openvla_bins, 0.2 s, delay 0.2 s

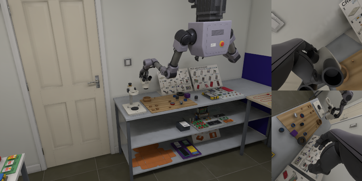R 712 -349 2200, 11 72 69, -91 36 -22, 53, tips 15 13 124, 24 81 125, 5 81 125, -11 40 66, -27 38 59. L 106 -125 2138, 4 94 33, 31 30 -90, 72, tips 15 -7 125, 25 -95 127, 5 -94 125, -15 -93 121, -37 -90 109. Base. Camera 1639, -5 -94 -33

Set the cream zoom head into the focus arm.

128 128 128 128 128 128 142 128 128 128 128 128 128 128 128 128 128 128 128 128 128 128 117 113 105 128 128 128 152 127 128 127 128 128 128 128 128 128 128 128 128 128 128 128 128 128 128
